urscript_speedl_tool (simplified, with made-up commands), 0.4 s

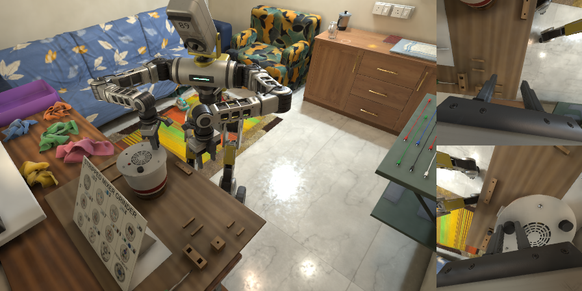R -285 694 796, -1 100 1, -8 1 -100, 24. L -67 683 678, 0 100 0, 75 0 66, 51. Base. Camera 927, -2 67 75, 100 3 0

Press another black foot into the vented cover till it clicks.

right: speedl(in_tool([0.001, -0.001, 0.013, -0.01, 0.02, 0.00]), a=5)
right: rq_move(223)
left: speedl(in_tool([0.000, 0.000, 0.000, 0.00, 0.00, 0.00]), a=5)
left: rq_move(137)
set_base([0.000, 0.000, 0.000])
